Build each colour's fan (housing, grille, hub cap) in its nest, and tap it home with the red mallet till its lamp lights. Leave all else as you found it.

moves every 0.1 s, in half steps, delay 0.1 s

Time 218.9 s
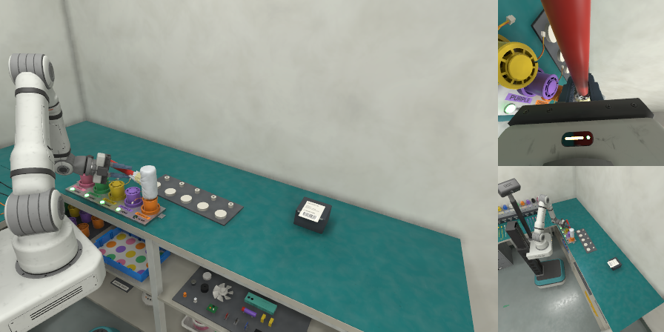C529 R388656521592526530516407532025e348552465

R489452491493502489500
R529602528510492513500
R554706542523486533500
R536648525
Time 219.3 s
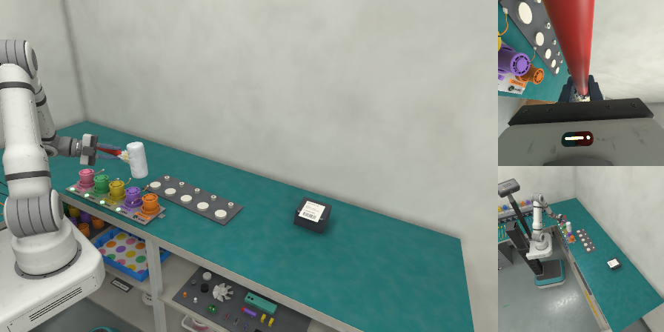C529 R387649520593524529513407534025e348551465

R489450489491506488500
R450302456477514467500
R458328460480512470500
R484434488
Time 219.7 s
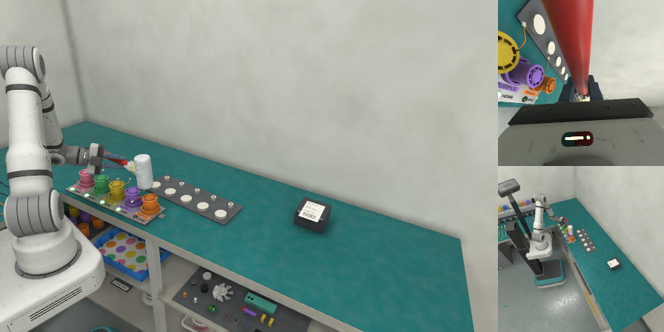C529 R387650519593524528513407534025e348552465

R501492506
hold
R503512500500498500500
R526608522511492516500
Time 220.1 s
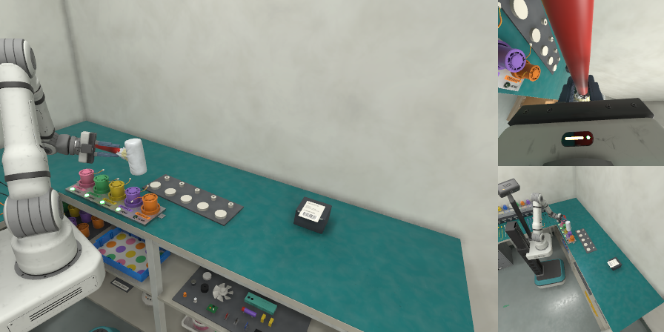C529 R385641518594520526510408537025e348548460

R551710542523486533500
R538652527
R488450486491506488500
R447302457479514468500
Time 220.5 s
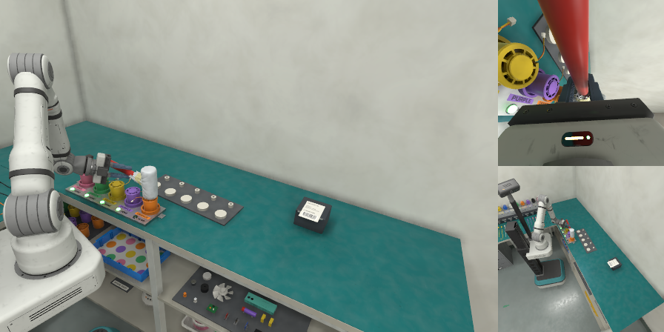C529 R392669524589530535521406529026e348561478

R458328460480512470500
R484432488
hold
hold
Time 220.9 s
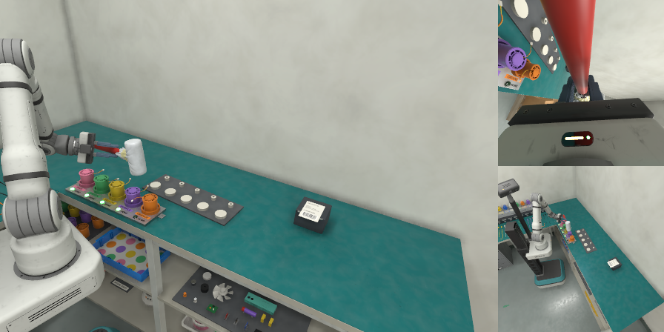C529 R384642518594520526509408538025e348549460

hold
R500498500
hold
R501496498
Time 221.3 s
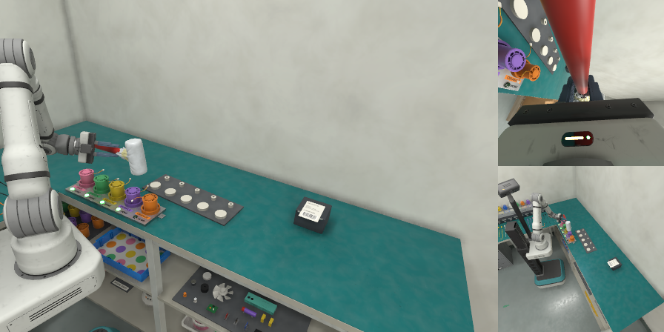C529 R385642518594520526509408537025e348549460

hold
hold
hold
R503496502498502496500
R505494506
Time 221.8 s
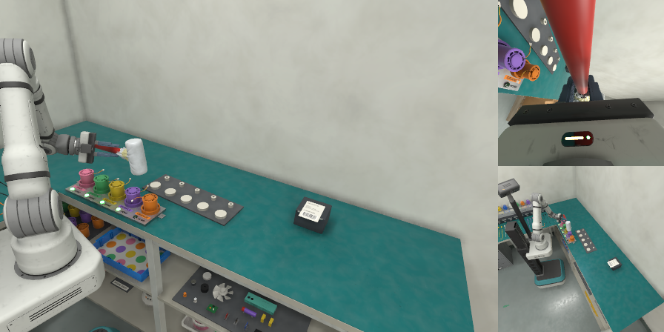C529 R385641518594520526509408537025e348548460

R505494506498502496500
R505514504500500500500
R523610516511494516500
R545714530523488533500
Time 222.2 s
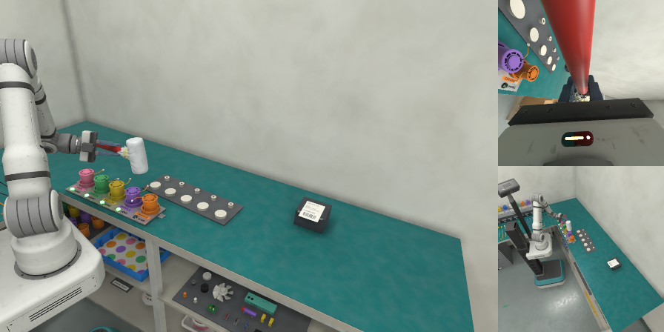C529 R386642519595520525510408537025e349549461

R534654521514494524500
R490448490490506487500
R454298465477512467500
R463326466480508470500
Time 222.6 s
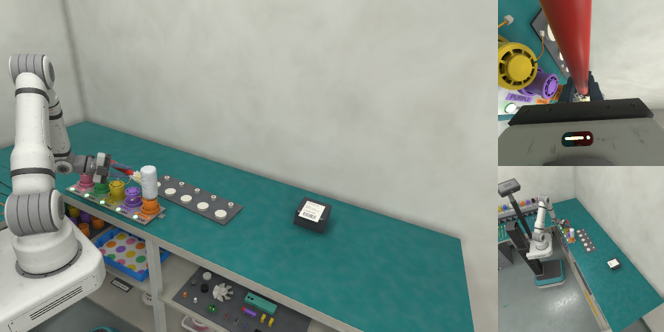C529 R390663523591528530519407531025e347558474

R487432490
R502492504498500496500
hold
R497496500498500496500
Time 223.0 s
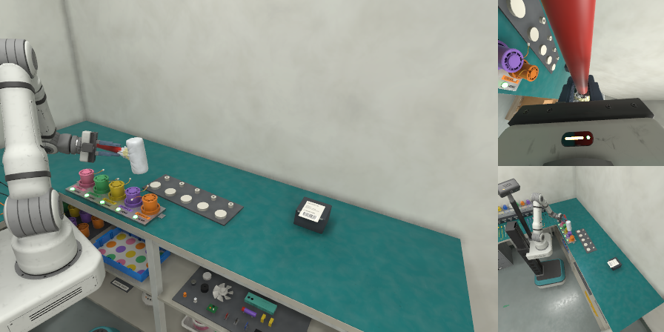C529 R386641519595519525509408538025e349549461

R487498517489494494500
R471502538478486493500
R449512562465476490500
R434524583453468489500
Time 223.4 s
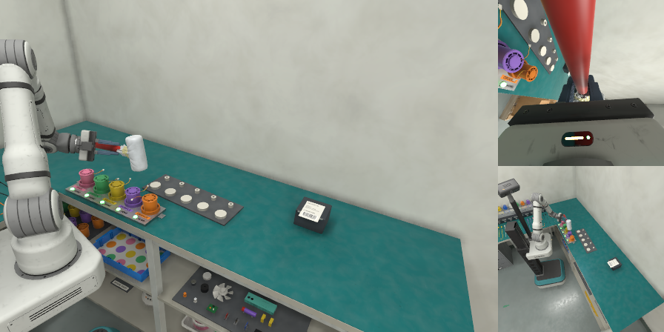C529 R381641524594520529504412547025e346551463

R423534600447462487500
R416538605444460487500
R415542604441460488500
R414544605440460486500
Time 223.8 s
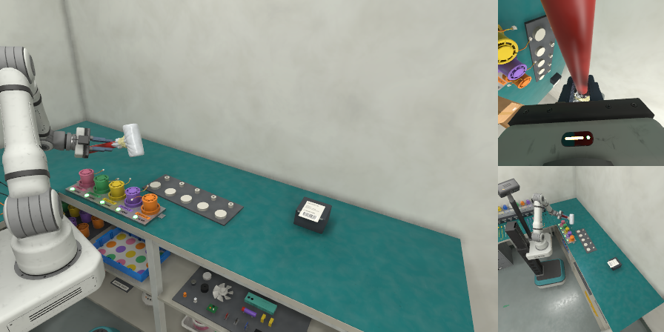C529 R368648541587526543485432572025e341556468

R415546604443460486500
R413548602443460486500
R413550602443458486500
R415550601441458488500
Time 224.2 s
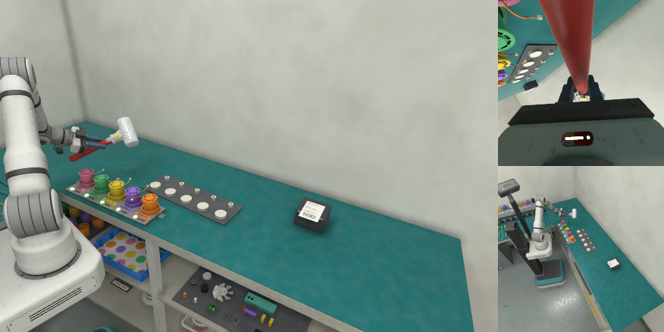C529 R350658562575540552458469585025e335565477

R416550599444460487500
R418548596447462487500
R422548591449464488500
R426546587453466489500
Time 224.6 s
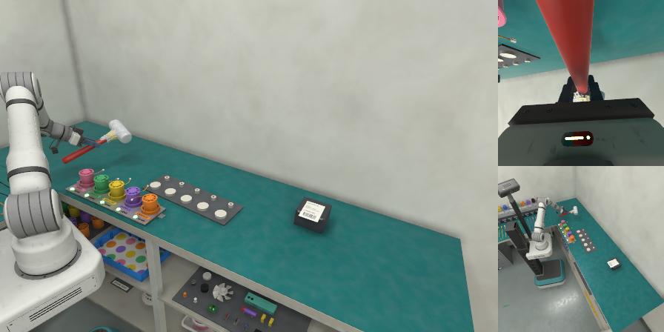C529 R333669582564557553433507574025e330578486

R433546580457468490500
R439546572462470491500
R458546551475480493500
R475546529488488496500
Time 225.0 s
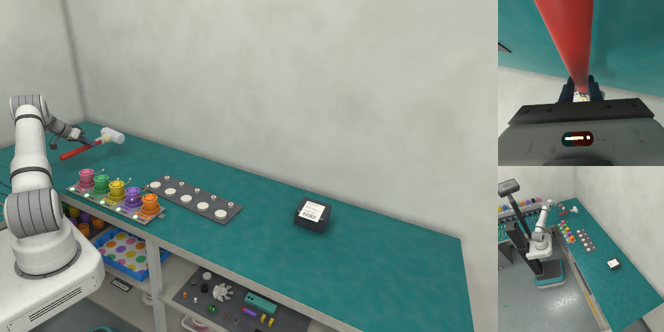C529 R318680599556570545419533549025e325600497

R490558510
R498568503
R500564503
R500542503
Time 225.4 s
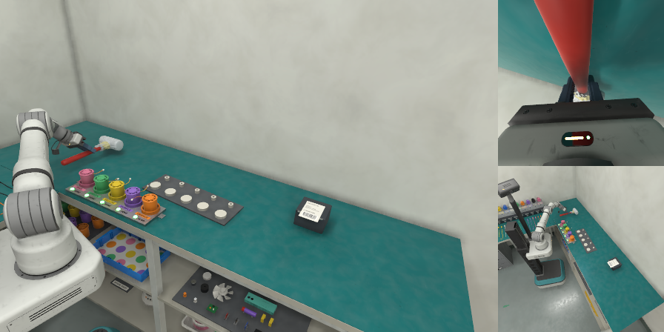C529 R315692602554572543417537542025e324615500

R500518500
hold
R500504497497500498500
hold
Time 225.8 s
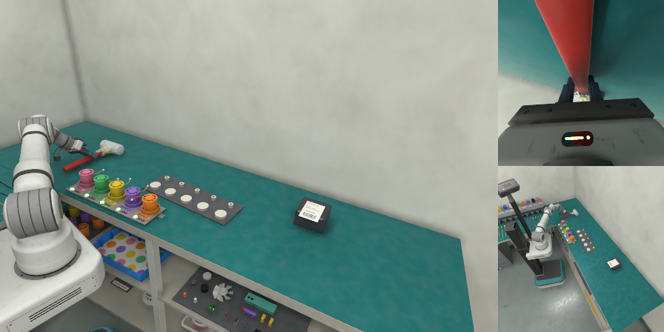C529 R315698603554571545417536543025e323618501

hold
R501504498498500503513
hold
hold
